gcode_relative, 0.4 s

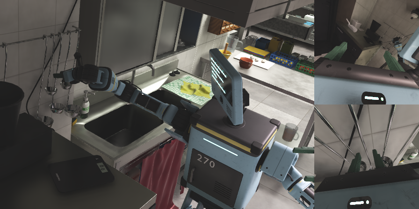R 335 -791 171, 1 -93 -38, -100 -2 1, 35. L 274 346 257, 63 -77 -7, -74 -63 26, 110. Camera 1466 417 936, -77 -44 -46, -56 81 17

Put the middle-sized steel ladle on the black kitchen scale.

T1 G91 G1 X0.5 Y-22.5 Z-9.0
